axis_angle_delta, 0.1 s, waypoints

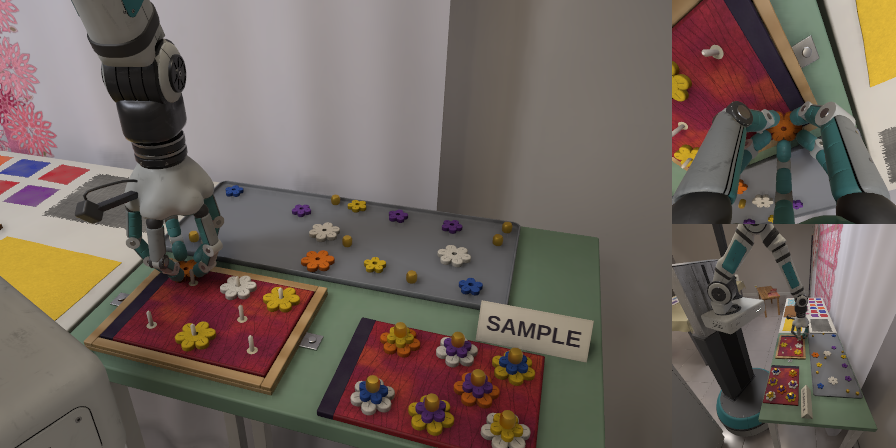R 421 217 33, 1 0 -100, 88 48 1, 29, tips 0 -22 145, 23 -7 146, 14 19 146, -13 18 146, -23 -7 146. Base. Camera 65 -366 491, 63 56 -53, 65 -76 -3

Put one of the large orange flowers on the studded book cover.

gripper: 1.5; thumb: 0.0 0.1 -0.1; index: -0.4 0.1 -0.2; middle: -0.2 -0.2 -0.2; ring: 0.3 -0.3 -0.2; little: 0.4 0.1 -0.2
base: 0.0 0.0 0.0
